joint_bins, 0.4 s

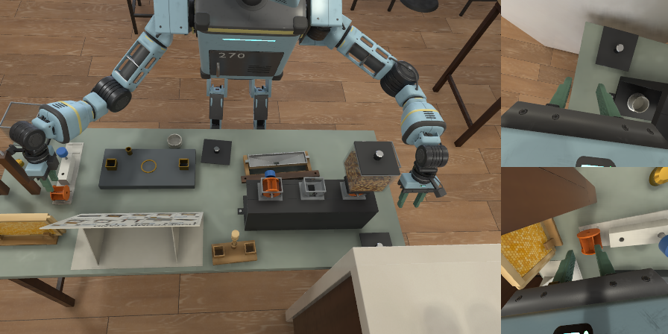R joints 60 37 24 61 21 -99 54, 512 -651 100, 24 1 -97, -97 0 -24, 37. L joints 86 58 -58 63 73 -72 1, 615 547 136, 33 1 -95, 0 -100 -1, 47. Torso joints 431. Base. Camera 1098 -108 1210, -50 10 -86, 5 100 8

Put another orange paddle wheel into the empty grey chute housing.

123 125 130 124 128 137 126 87 128 128 128 128 128 128 128 108 128 128 128 128
